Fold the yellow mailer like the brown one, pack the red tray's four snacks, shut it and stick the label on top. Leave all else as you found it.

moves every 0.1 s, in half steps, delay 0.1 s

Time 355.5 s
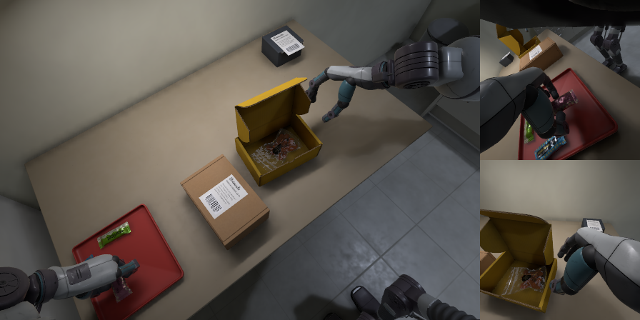C563 R550658373456587476456503590061t522517653i530599655m506599655e701627363 L412680258500600500415500447020t525470633i526414635m508444578e468620174

L509396504498498499500
L533428519498490499500
L560464538501484498500
L582492551501480498500
L591500557501476498500
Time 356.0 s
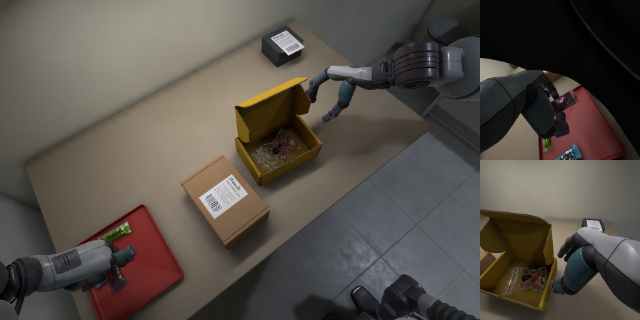C563 R551658373456586476456503590061t522517653i530599655m506599655e701627363 L423661264499600500421499438020t525470633i526414635m508444578e468613166

L596506559501474498500e509498465
L596508559501474498500
L596508559503474499500
L597506562503476499500
L596506559503476499500
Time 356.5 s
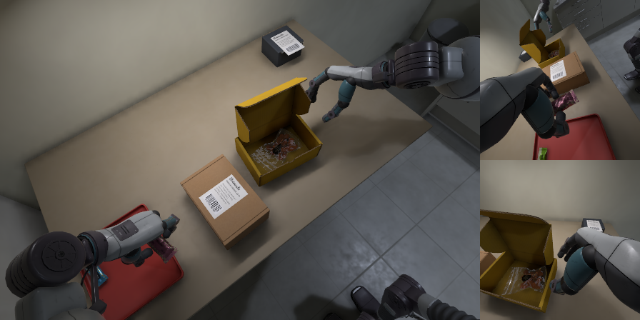C563 R551658373456586476456503590061t522517653i530599655m506599655e701627363 L447662280499600499437499422020t525470633i526414635m508444578e470614160

L596508559503474499500
L596508559503474499500
L598508560503476499500e502516514
L597508562501476498500e500518520
L597506562501474498500e502528529
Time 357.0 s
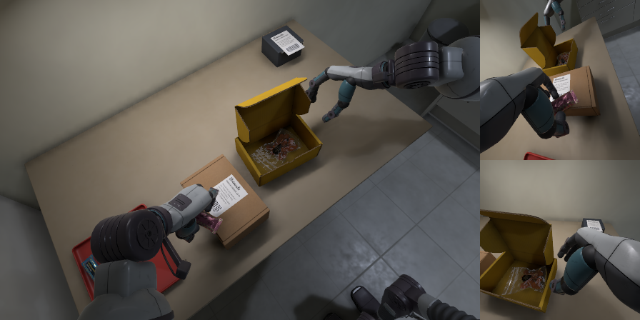C563 R551658373456587476456503590061t522517653i530599655m506599655e701627363 L470663293499600499454499411020t525470633i526414635m508444578e471617161

L597508562503476499500
L595506561502478501500
L592506564502480501500
L587504568502484501500
L582504575501490498500t499498499
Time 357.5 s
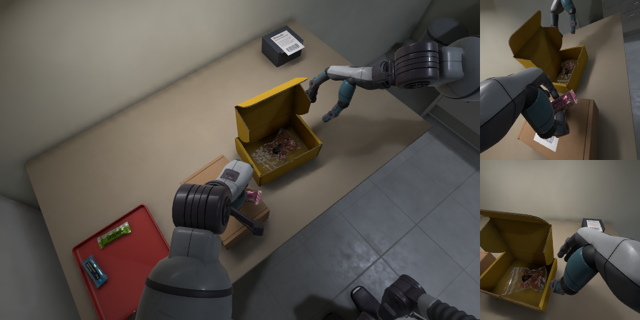C563 R551658373456587476456503590061t522517653i530599655m506599655e701627363 L494665310500600500473500404020t525470633i526414635m508444578e472627172

L577502581
L571504585
L564508586
L543516590
L521526593502500501500
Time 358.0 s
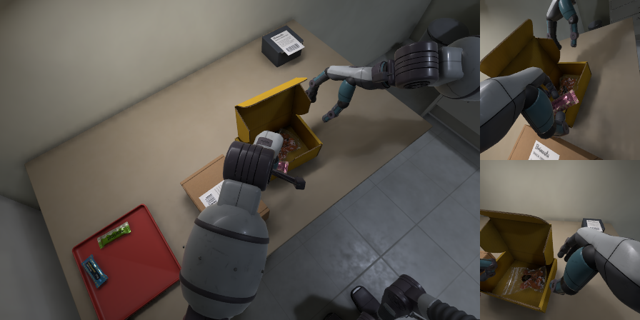C563 R551658373456587476456503590061t522517653i530599655m506599655e701627363 L513667334501600499476500403020t524470633i526414635m508444578e477641203

L505538581
L499550561
L494560532
L494566513e512518497
L495568502
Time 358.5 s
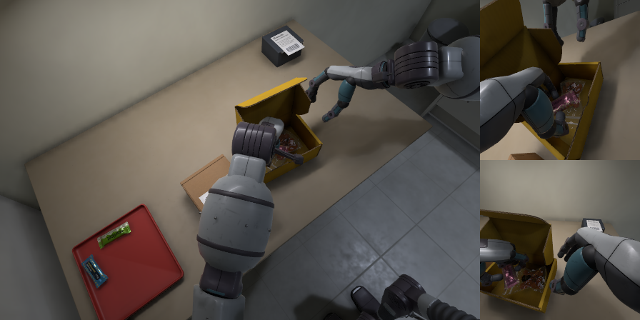C563 R551658373456587476456503590061t522517653i530599655m506599655e701627363 L514680347501600499476500403020t524470633i526414635m508444578e482647214

L497564501
L498544499
hold
Lt500497499
hold
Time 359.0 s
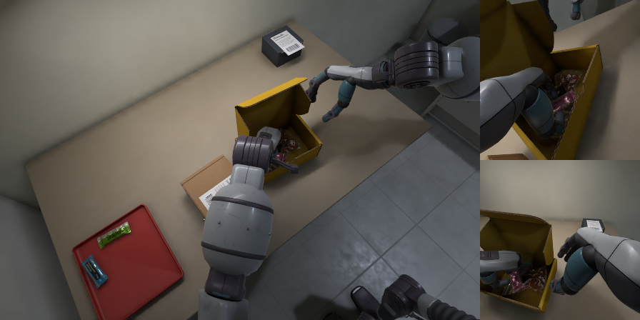C563 R551658373456586476456503590061t522517653i530599655m506599655e701627363 L513689348500600500476500403020t524470633i526414635m508444578e484650212

L500500500
hold
Lt500498500i500504500m500500502
L500498500t499502503i499499503m500501507
Lt500508505i498492505m500502510
L500498500t500509505i498490505m500500508
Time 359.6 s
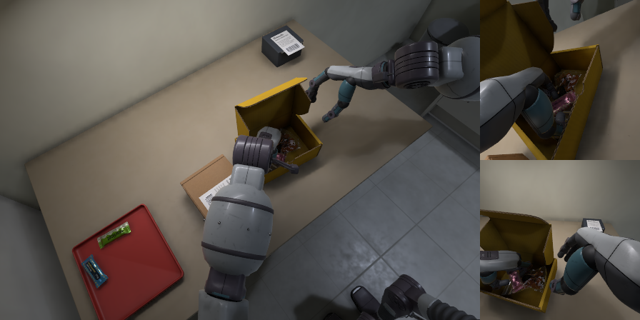C563 R551658373456586476456503590061t522517653i530599655m506599655e701627363 L513689348500600500476500403023t523473636i525412638m508446585e484650212

L500498500t498507504i498490504m500499508
Li499492502m500500505
L500498500m500500504
L500498500
L501476498t501500500
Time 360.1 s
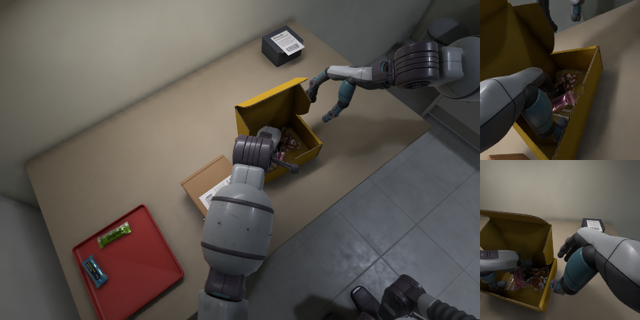C563 R551658373456586476456503590061t522517653i530599655m506599655e701627363 L513688348500600500476500403036t522480640i523401642m508446593e484650212

L502438496
L504412486i500502500
L504412467i500503499
L501430441
L496450417
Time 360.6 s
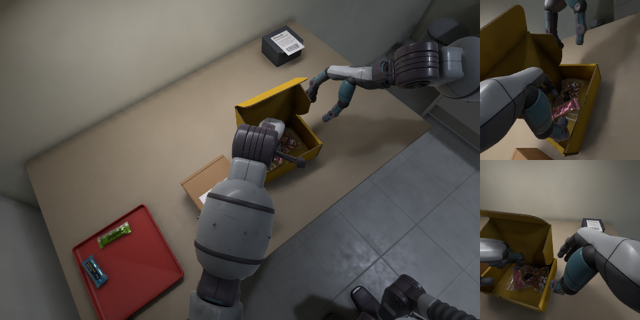C563 R551658373456586476456503590061t522517653i530599655m506599655e701627363 L514671343500600501476501403035t523480640i523403642m508445593e480645211

L480470405
L456484403
L435492411
L424498417498498499500e480448399
L417498427498494499500e483446407
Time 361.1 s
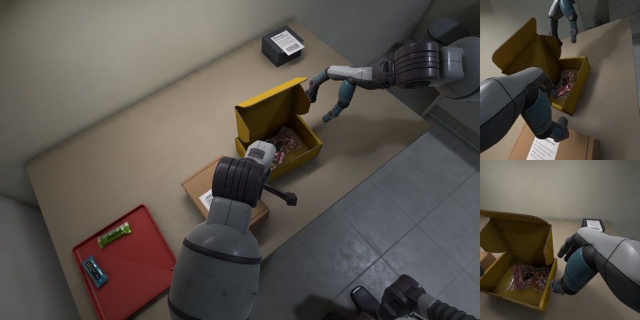C563 R551658373456586476456503590061t522517653i530599655m506599655e701627363 L502665317500600501477501403035t523480640i523403641m508445593e473634183

L411498435498490499500e489448418
L403496447498484499500
L397496460500480500500
L391496468500476500500
L391496470500476500500
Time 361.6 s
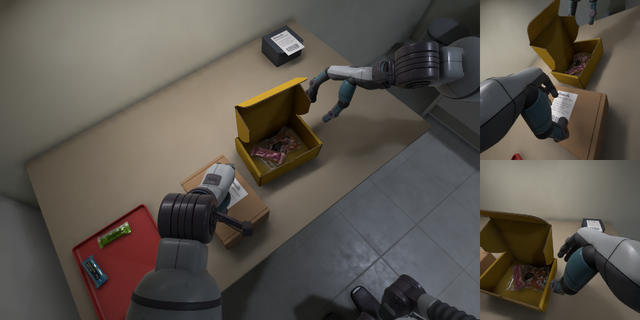C563 R551658373456586476456503590061t522517653i530599655m506599655e701627363 L477664304500600501491501400035t523480640i523403641m508445593e472622166

L391494470499476502500
L391494470499474502500
L391496470499474502500
L391496470499474502500
L391496470499476502500
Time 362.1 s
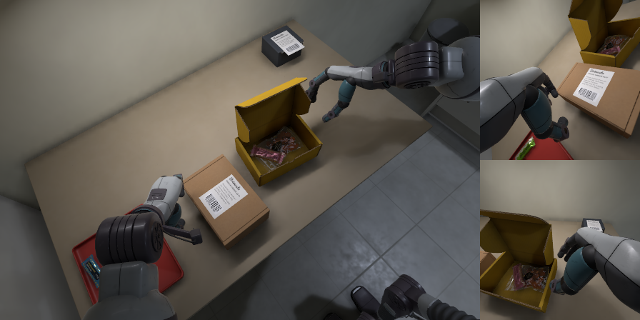C563 R551658373456586476456503590061t522517653i530599655m506599655e701627363 L448663296500600500514500401035t523480640i523403641m508445593e471616159

L390494472500476500500e495480491
L390494472500474500500
L391494470499474502500
L391494470498476504500
L391494470499476502500
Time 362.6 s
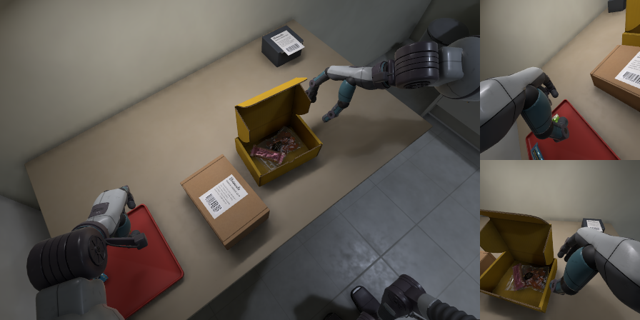C563 R551658373456586476456503590061t522517653i530599655m506599655e701628363 L419661289501600500535500406035t523480640i523403641m508445593e470613159

L398504473499476502500
L411518477501478503500
L439542483501484503500
L469566490499492502500
L492570499499496502500
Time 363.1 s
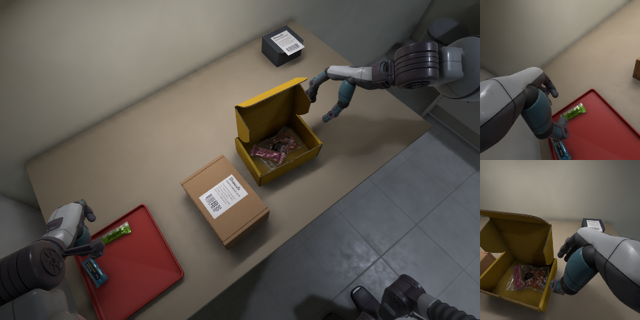C563 R551658373456587476456503590061t522517653i530599655m506599655e701628363 L400666284501600501550500413035t523480640i523403641m508445593e470615162

L499550502
L500524500
L500508500499500502500
hold
hold
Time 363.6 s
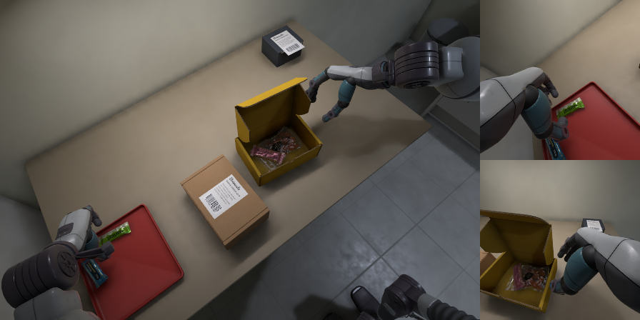C563 R551658373456586476456503590061t522517653i530599655m506599655e701628363 L399675284500600500551500414035t523480640i523403641m508445593e471619163

hold
L502540505500498500500
L505574509500496500500e508524512
L506576507
L500540504
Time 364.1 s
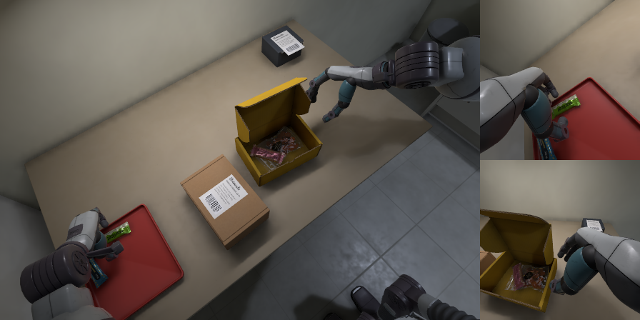C563 R551658373456586476456503590061t522517653i530599655m506599655e701627363 L400686285500600500552500415035t523480640i523403641m508445593e472623165

L501518498
hold
L502504501
hold
L500504500
L502504496i500499501
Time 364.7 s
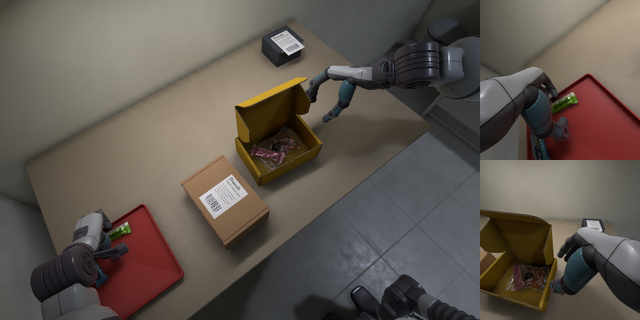C563 R551658373456586476456503590061t522517653i530599655m506599655e701627363 L400688285500600500552500415035t523480640i523404641m508445593e472624165

L506504492
L506504492
L503504493
L502502495
L502504496
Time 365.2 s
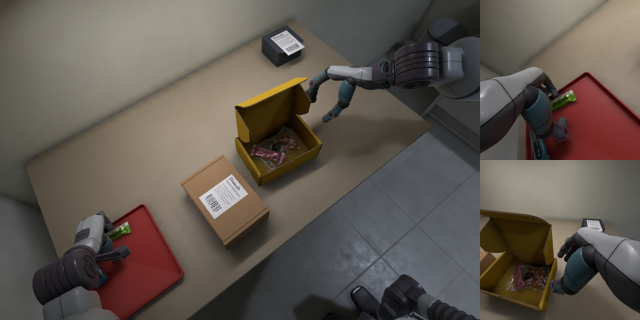C563 R551658373456586476456503590061t522517653i530599655m506599655e701627363 L401688284500600500552500415035t523480640i523403642m508445593e473623164

L502506496
L501508498
L501504498
hold
hold
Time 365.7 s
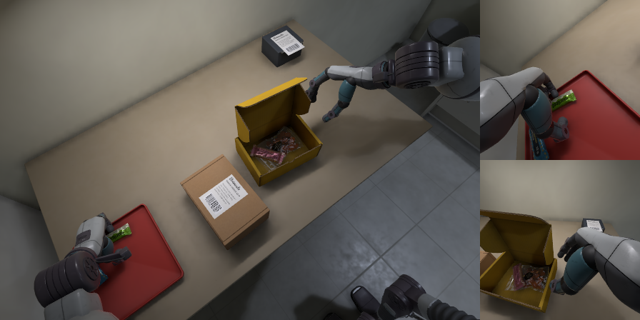C563 R551658373456586476456503590061t522517653i530599655m506599655e701627363 L401689283500600500552500415035t523480640i523404642m508445593e473623163

hold
L501508498t501496493i501503494
L502514496t501495493i501505493
L502514496t501495495
L501512498t501497499i501505499
Lt501498500i501505500
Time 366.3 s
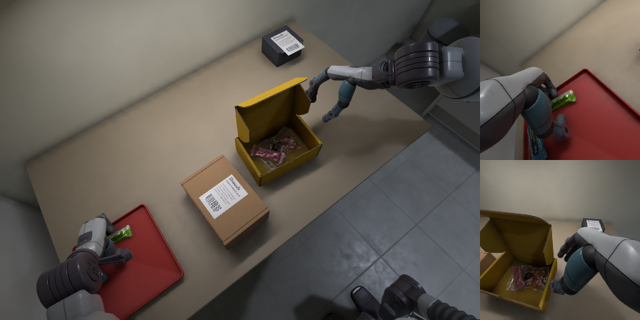C563 R551658373456586476456503590061t522517653i530599655m506599655e701627363 L401691282500600501552501415028t523475634i524407635m508445593e473624163

hold
Lt500498499i501505500
L501510498t500497499i501505500
Lt500496500i500504501
Lt500496500i500505500
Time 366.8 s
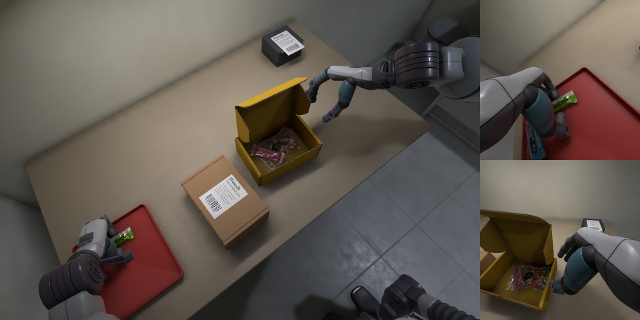C563 R551658373456587476456503590061t522517653i530599655m506599655e701627363 L402692282500600501552501415021t524472633i526415635m508445593e473624163

Li500505500
Lt500497500i501505500
Lt500501500i500501500m500500499
Lt500498499i500502499m500500497
Li500502498m500501496
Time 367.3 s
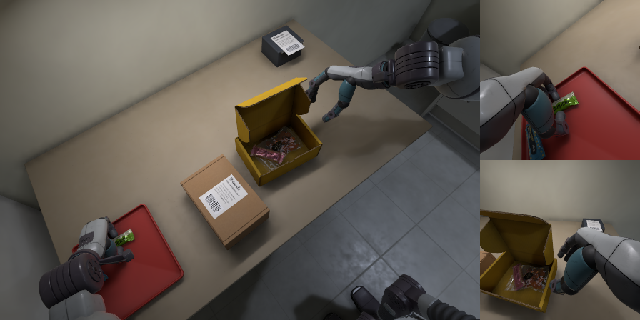C563 R551658373456586476456503590061t522517653i530599655m506599655e701627363 L402692282500600500552500415017t524470633i526419635m508445592e473624163

Lt500496499i500504499m500500496
Li501504499m500500496
Lm500500496
Lm500500496
L500500500
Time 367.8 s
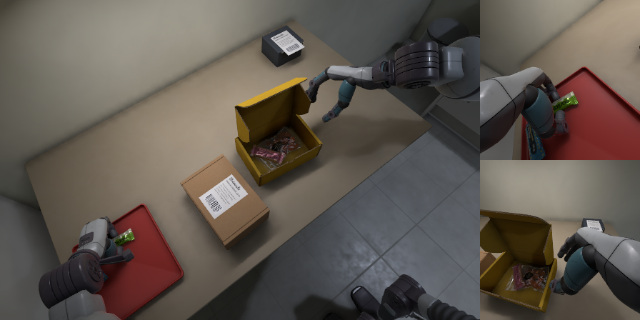C563 R551658373456586476456503590061t522517653i530599655m506599655e701627363 L402692282500600500552500415015t524468633i526419636m509446585e473624163

L500492500m500499497
L500480500
L500464500
L500458500
L500470500
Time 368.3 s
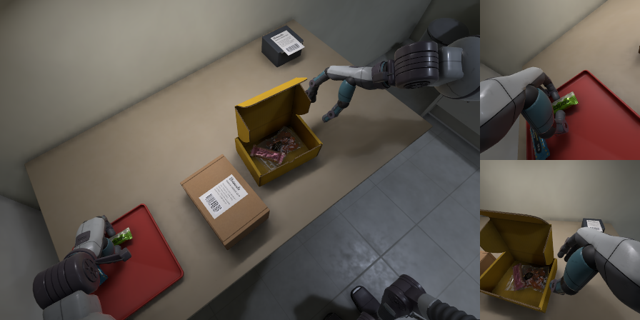C563 R551658373456586476456503590061t522517653i530599655m506599655e701627363 L402687282500600500552500415015t524467634i526419636m509445583e473622162

hold
hold
hold
hold
hold
L499452502
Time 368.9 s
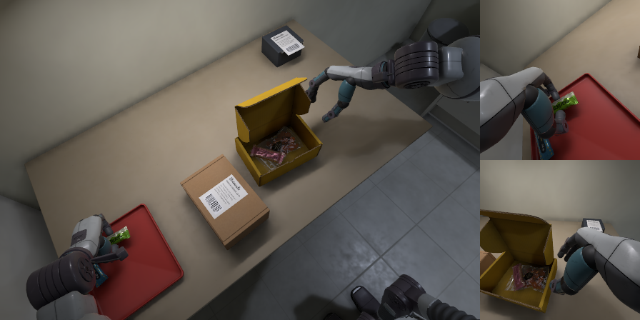C563 R551658373456586476456503590061t522517653i530599655m506599655e701627363 L402685282500600500552500415015t524467634i526419636m509445582e472621161

L499408502
L502382501500502500500
L516400503501506498500
L545432512501512498500
L577470524500520500500
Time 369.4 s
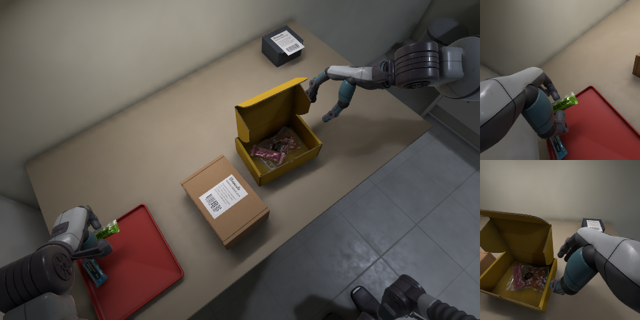C563 R551658373456586476456503590061t522517653i530599655m506599655e701627363 L403664282500600500551501414015t524467634i526419636m509445582e470614159

L600498530498524499500e501492487
L609504532498526499500
L612506534501526498500
L612506534501528498500
L612508534501528498500
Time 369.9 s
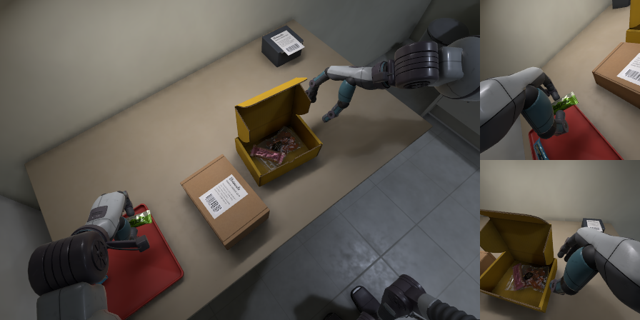C563 R551658373456586476456503590061t522517653i530599655m506599655e701627363 L430661290499600500530500405015t524467634i526419636m509445582e471613156

L611508535501528498500
L611508535499526497500
L610506533499526497500
L610506533501526498500
L610506533501528498500e498520528
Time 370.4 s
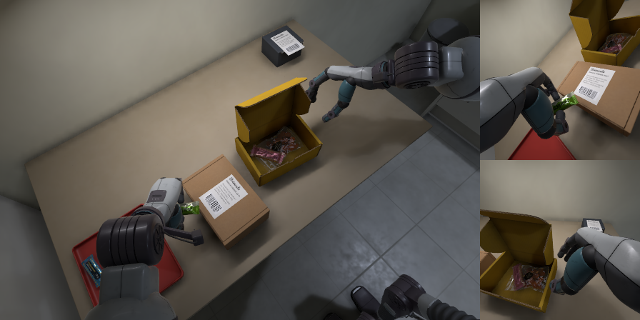C563 R551658373456587476456503590061t522517653i530599655m506599655e701627363 L456663298499600500509500400015t524467634i526419636m509445582e471617160

L610506533501528498500e499526535
L610504535501526498500e501532540
L609506536499524497500
L604504541499522497500
L600504550501518498500
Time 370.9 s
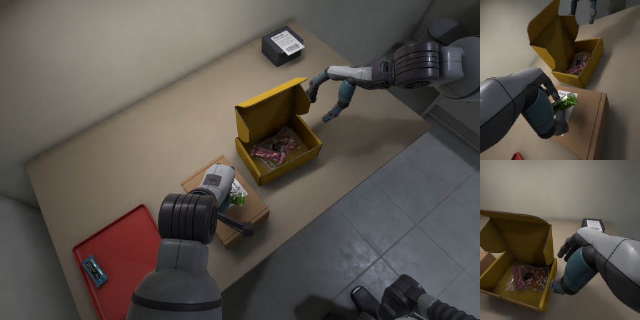C563 R551658373456587476456503590061t522517653i530599655m506599655e701627363 L488664308500600500483500401015t524467634i526419636m509445582e472627172

L593504560500512500500
L588502571
L586502577501502498500
L582502579
L577504581500500500500
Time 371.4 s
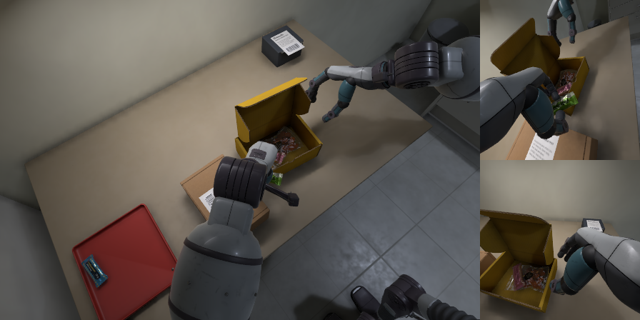C563 R551658373456587476456503590061t522517653i530599655m506599655e701627363 L511665325500600500476500403015t524467634i526419636m509445582e476640196

L563510588
L545520595
L526530593
L514540585
L503552556e520516538
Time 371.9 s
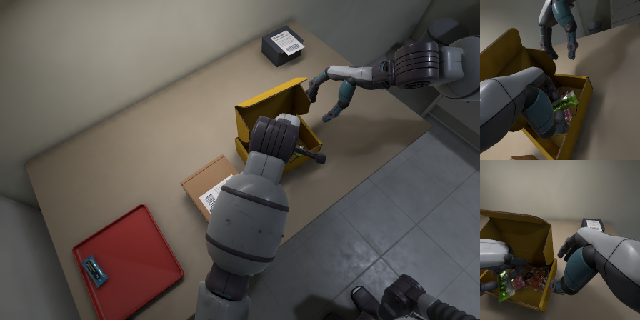C563 R551658373456587476456503590061t522517653i530599655m506599655e701627363 L524670348500600499476499403015t524467634i526419636m509445582e484647221

L500564524
L496568505
L497566501
L497544501
hold
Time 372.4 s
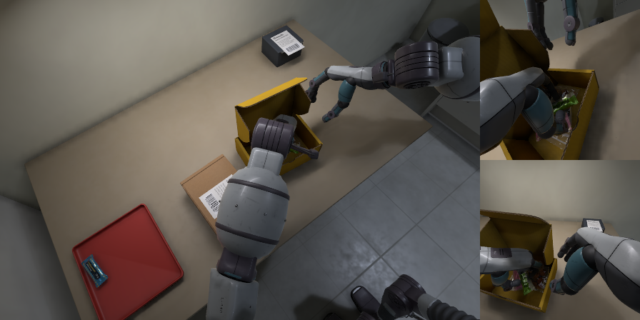C563 R551658373456587476456503590061t522517653i530599655m506599655e701627363 L524686354500600500476500403015t524467634i526419636m509445582e488652221

Lt500497498i500506498
hold
hold
hold
hold
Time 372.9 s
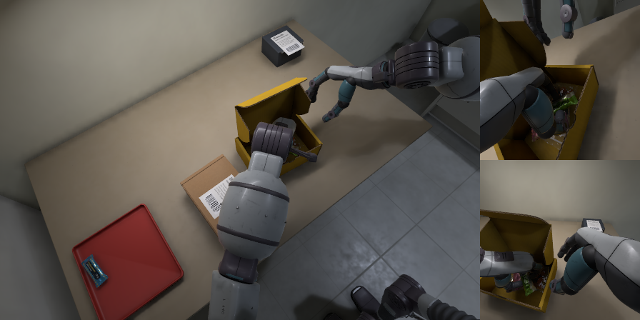C563 R551658373456586476456503590061t522517653i530599655m506599655e701627363 L524687354500600500476500403015t524467633i526419636m509445582e488652221

L498500499
hold
hold
hold
hold
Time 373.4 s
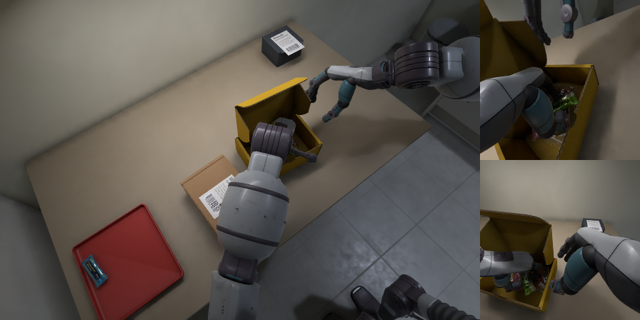C563 R551658373456586476456503590061t522517653i530599655m506599655e701627363 L524687354500600500476500403015t524467633i526419636m509445582e487652221

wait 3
Lt500497499
L500498500t499500501i500502500m500501501
Lt497506504i499494503m500501506
Lt498510505i497486505m500500508
Lt500511505i498485505m500499508
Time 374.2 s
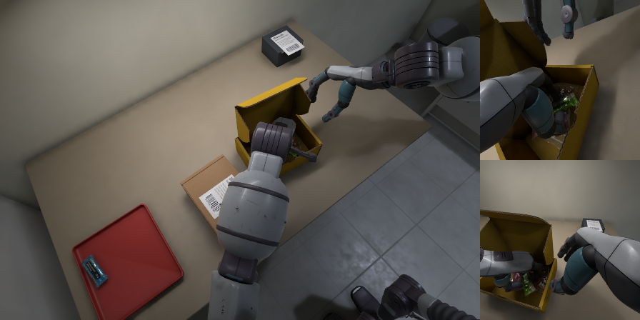C563 R551658373456586476456503590061t522517653i530599655m506599655e701627363 L524686354500600500476500403019t523470636i525416638m509446586e487652221

Lt500508503i498488503m500500505
Li499492502
hold
hold
hold
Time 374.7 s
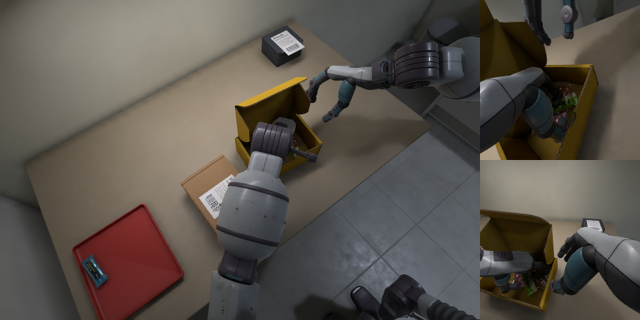C563 R551658373456586476456503590061t522517653i530599655m506599655e701627363 L524686354500600500476500403036t522480640i523401642m509446593e487652221

L500498500t501500500i500499500
Li500500499
L499498502i500501500
L500498500i500501500
L500494500i500501500
